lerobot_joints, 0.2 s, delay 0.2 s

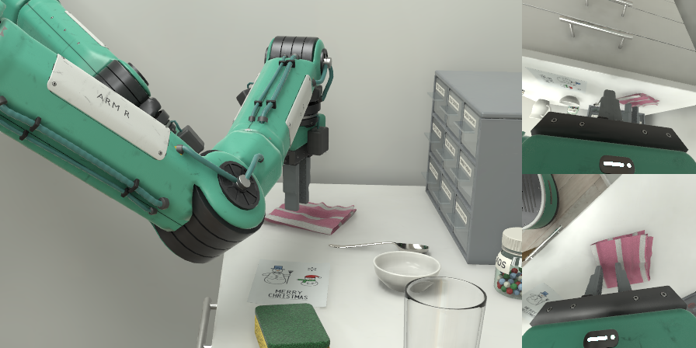R joints 48 20 -37 79 40 -106 102, 693 -210 41, 6 1 -100, 95 31 6, 24. L joints 83 2 -108 98 -141 55 -105, 544 -195 56, 48 -43 -76, 67 74 0, 0. Torso joints 625. Camera -222 -1051 440, 68 68 -28, 71 -70 2
{"right_j1.pos": 48.2, "right_j2.pos": 20.4, "right_j3.pos": -36.6, "right_j4.pos": 78.7, "right_j5.pos": 40.2, "right_j6.pos": -105.8, "right_j7.pos": 101.8, "right_grip.pos": 22, "left_j1.pos": 83.0, "left_j2.pos": 2.4, "left_j3.pos": -108.2, "left_j4.pos": 97.5, "left_j5.pos": -141.1, "left_j6.pos": 55.1, "left_j7.pos": -105.2, "left_grip.pos": 0, "t1.pos": 624.6}

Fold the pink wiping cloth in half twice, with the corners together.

{"right_j1.pos": 45.4, "right_j2.pos": 22.5, "right_j3.pos": -35.4, "right_j4.pos": 83.5, "right_j5.pos": 40.5, "right_j6.pos": -105.7, "right_j7.pos": 102.6, "right_grip.pos": 22, "left_j1.pos": 82.9, "left_j2.pos": 2.3, "left_j3.pos": -108.2, "left_j4.pos": 98.2, "left_j5.pos": -141.3, "left_j6.pos": 55.7, "left_j7.pos": -104.6, "left_grip.pos": 0, "t1.pos": 624.7}
